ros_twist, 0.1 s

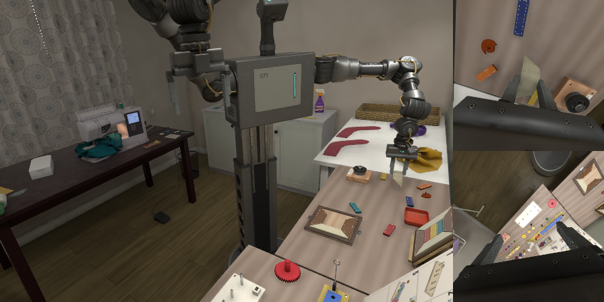R 481 -412 549, 0 0 -100, 0 100 0, 110. L 344 481 84, 0 0 -100, -72 -69 0, 36. Base. Camera 1072 -565 680, -87 30 -38, 35 93 -8

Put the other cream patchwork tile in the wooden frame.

right_twist: {linear: {x: 0.000, y: 0.000, z: 0.000}, angular: {x: 0.00, y: 0.00, z: 0.00}}
right_gripper: {position: 0.110}
left_twist: {linear: {x: 0.026, y: -0.194, z: 0.013}, angular: {x: 0.01, y: 0.02, z: 0.75}}
left_gripper: {position: 0.035}
cmd_vel: {linear: {x: 0.000, y: 0.000}, angular: {z: 0.00}}
